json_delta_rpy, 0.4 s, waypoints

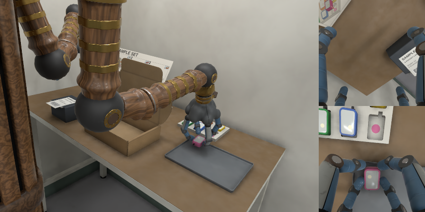R 590 -225 841, 26 2 -97, -62 -76 -18, 47, tips 0 -32 176, 30 0 175, 3 35 177, -34 -4 176. L 476 439 967, 0 0 -100, 0 -100 0, 195, tips 0 110 179, 110 0 179, 0 -110 179, -110 0 179. Base. Camera -220 -588 1319, 75 54 -38, 61 -78 9

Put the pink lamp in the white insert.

{"right": {"position": {"x": -0.4, "y": 0.0, "z": 18.7}, "rotation": {"roll": 0.0, "pitch": 0.1, "yaw": 0.0}, "grip": 0.22, "thumb": {"thumb_x": 0.0, "thumb_y": -1.9, "thumb_z": 1.5}, "index": {"index_x": 2.0, "index_y": 0.0, "index_z": 1.5}, "middle": {"middle_x": -3.4, "middle_y": -2.1, "middle_z": -0.3}, "ring": {"ring_x": 1.9, "ring_y": 4.0, "ring_z": 0.2}}, "left": {"position": {"x": -0.1, "y": 0.1, "z": 0.0}, "rotation": {"roll": 0.0, "pitch": -0.1, "yaw": 0.0}}, "base": {"forward": -0.2, "left": 0.0, "turn_left": 0.0}}
